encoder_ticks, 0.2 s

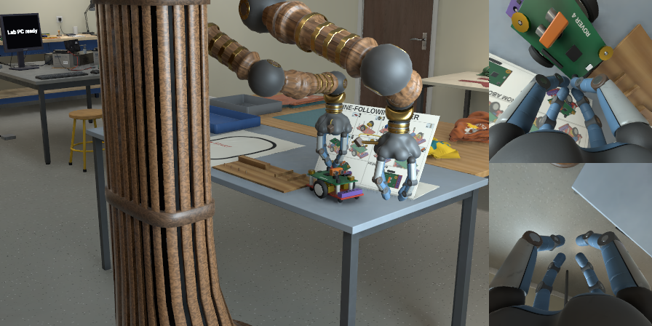R joints 99 77 -119 129 61 -76 47, 390 -469 900, 0 0 -100, 99 -17 0, 38, tips 0 -29 179, 29 0 179, 0 29 179, -29 0 179. L joints -82 64 100 97 -63 -84 -26, 571 -60 873, -1 0 -100, -99 14 1, 10, tips 0 13 177, 16 0 178, 0 -17 179, -16 0 178. Torso joints 442. Base. Camera -1030 -1513 1467, 61 74 -27, 77 -64 -1
3172,2928,689,3510,2742,1181,2578,38,0,-29,179,29,0,179,0,29,179,-29,0,179,1111,2777,3187,3149,1330,1087,1752,10,0,13,177,16,0,178,0,-17,179,-16,0,178,442,0,0,2048

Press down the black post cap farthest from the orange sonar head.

3171,2928,690,3510,2743,1181,2578,38,0,-29,178,29,0,179,0,28,179,-29,0,179,1110,2772,3192,3146,1338,1096,1753,16,0,20,181,16,0,178,0,-16,179,-16,0,178,442,0,0,2048
